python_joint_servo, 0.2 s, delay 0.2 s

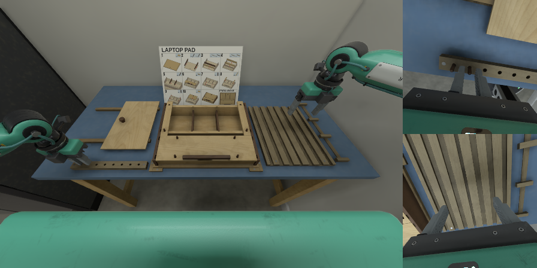R joints 116 68 -114 105 -81 88 36, 540 -417 128, 0 0 -100, -1 -100 0, 90. L joints 85 96 -93 130 -95 84 35, 367 456 30, 0 0 -100, 0 -100 0, 21. Torso joints 586. Base. Head 0 52. Camera 129 0 505, 62 0 -79, 0 -100 0
right.servo_j([2.031, 1.184, -1.992, 1.837, -1.407, 1.536, 0.622])
right.gripper.move(0.090)
left.servo_j([1.491, 1.669, -1.627, 2.275, -1.655, 1.459, 0.612])
left.gripper.move(0.021)
torso.move(0.586)
base.move(0.000, 0.000, 0.000)
head.move(-0.001, 0.901)

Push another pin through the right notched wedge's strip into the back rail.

left.servo_j([1.491, 1.666, -1.626, 2.272, -1.654, 1.460, 0.611])
left.gripper.move(0.000)
